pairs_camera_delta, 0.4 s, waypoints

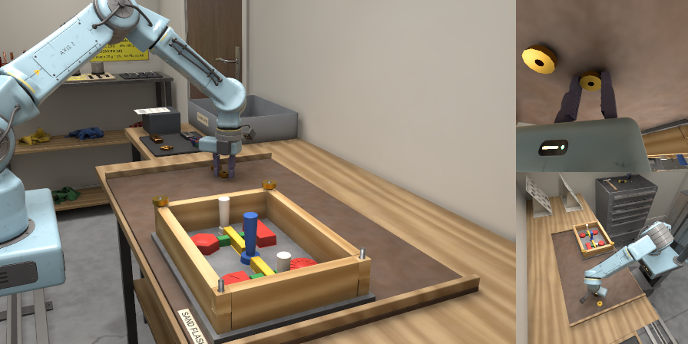R -74 2 1314, -1 95 32, 94 12 -33, 29. Base. Camera 445, 1 -95 -32

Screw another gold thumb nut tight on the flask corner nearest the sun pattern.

position x=+2 y=-7 z=-7 rotation rx=+0.0 ry=-0.9 rz=-0.3 grip=-9 | base forward=+0 left=-1 turn_left=+0.0
